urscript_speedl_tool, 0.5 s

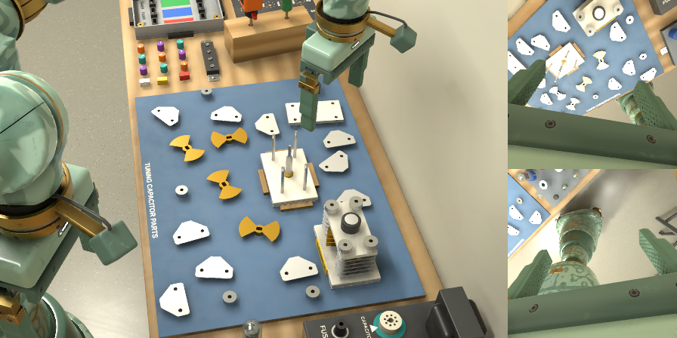R -177 557 364, 0 100 1, -30 1 -95, 110. L 112 670 762, 0 100 0, -62 0 -78, 110. Base. Camera 1864, 0 73 68, 100 0 0

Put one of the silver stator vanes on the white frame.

speedl(in_tool([0.001, 0.006, 0.000, 0.00, 0.00, 0.00]), a=5) # right
rq_move(0) # right
speedl(in_tool([0.013, -0.148, 0.220, 0.00, -0.01, 1.12]), a=5) # left
rq_move(0) # left
set_base([0.000, 0.000, 0.000])
